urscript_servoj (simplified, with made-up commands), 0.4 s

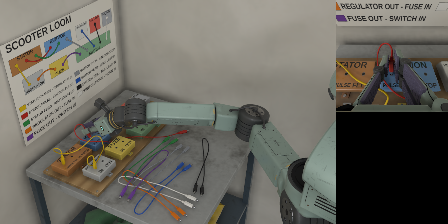R joints 44 89 -84 88 -126 50 44, 992 30 78, 82 15 -56, 18 -98 0, 10. Torso joints 579. Base. Camera 67 708 892, 53 -64 -56, -77 -64 -1
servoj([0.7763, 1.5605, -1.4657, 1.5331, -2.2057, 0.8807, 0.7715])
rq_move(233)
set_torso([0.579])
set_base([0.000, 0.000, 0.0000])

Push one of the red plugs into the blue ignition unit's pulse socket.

servoj([0.7993, 1.5591, -1.4688, 1.5723, -2.2001, 0.9016, 0.7819])
rq_move(255)
